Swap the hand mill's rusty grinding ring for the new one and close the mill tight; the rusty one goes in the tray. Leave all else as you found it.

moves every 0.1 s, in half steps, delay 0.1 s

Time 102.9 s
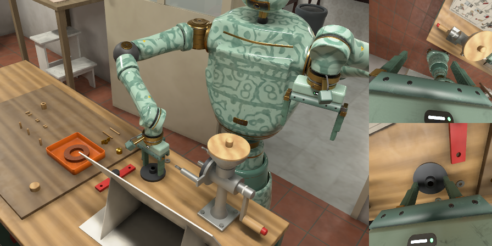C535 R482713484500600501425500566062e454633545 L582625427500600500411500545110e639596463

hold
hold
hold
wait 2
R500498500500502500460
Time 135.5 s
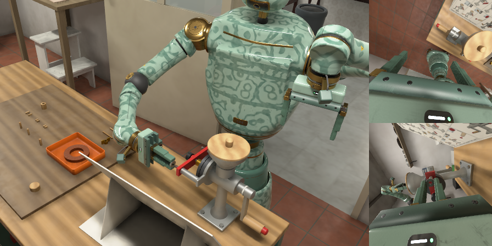C535 R499677451574501433499600500019e461671560 L582625427500600499411500545110e639596463

R516498489
R519500486
R521500486
R519498486
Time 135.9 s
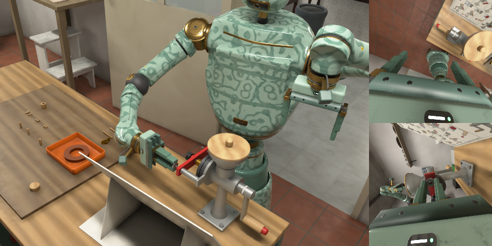C535 R502677449575500434499600500019e462671557 L582625427500600500411500545110e639596463

R516498489
R508498493
hold
R504498499
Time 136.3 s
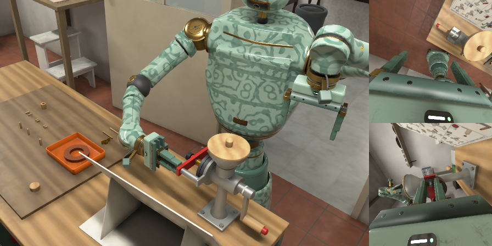C535 R504677447575501434499600500019e463671555 L582625427500600499411501545110e639596463

hold
R504498499500500500517
hold
hold
hold
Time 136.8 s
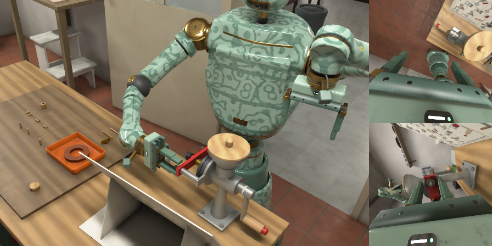C535 R505677447575501434499600500036e463671555 L582625427500600499411501545110e639596463

R497498505
R486500515
R474502526501500502500
R474510539509500510500
